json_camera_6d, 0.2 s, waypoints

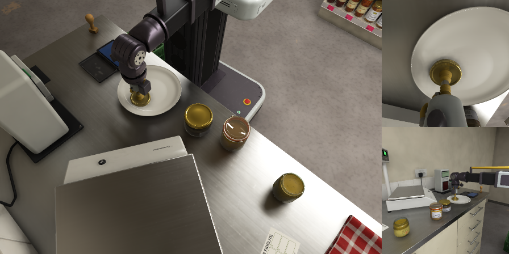R -159 -93 809, -3 49 87, 54 -73 43, 40. Camera 1589, 3 -49 -87
{"arm": {"position": [-0.159, -0.093, 0.809], "rotation": [-0.842, -0.486, 0.236, 0.539, -0.727, 0.426], "gripper": 0.040}}

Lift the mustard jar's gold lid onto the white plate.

{"arm": {"position": [-0.158, -0.095, 0.805], "rotation": [-0.842, -0.486, 0.236, 0.539, -0.726, 0.427], "gripper": 0.040}}
